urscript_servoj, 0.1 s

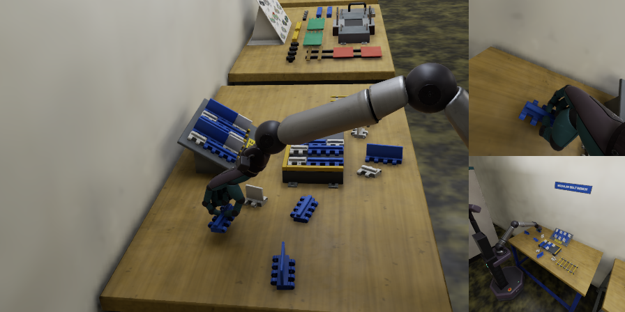R joints 11 46 6 65 8 31 2, 757 -48 42, 4 20 -98, 98 -20 0, 1, tips 18 35 106, 19 57 108, 7 44 64, -10 42 57, -21 41 52. Torso joints 531. Base. Camera 471 1023 766, 20 -87 -45, -98 -18 -8
servoj([0.1963, 0.8039, 0.0979, 1.1377, 0.1323, 0.5430, 0.0267])
rq_move(254)
set_thumb([0.018, 0.035, 0.106])
set_index([0.019, 0.057, 0.108])
set_middle([0.007, 0.044, 0.064])
set_ring([-0.010, 0.042, 0.057])
set_little([-0.021, 0.041, 0.052])
set_torso([0.531])
set_base([0.000, 0.000, 0.0000])

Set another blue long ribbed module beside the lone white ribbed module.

servoj([0.2166, 0.7091, 0.0356, 1.1972, 0.1359, 0.5730, 0.1076])
rq_move(255)
set_thumb([0.018, 0.038, 0.105])
set_index([0.019, 0.054, 0.106])
set_middle([0.007, 0.044, 0.063])
set_ring([-0.010, 0.043, 0.057])
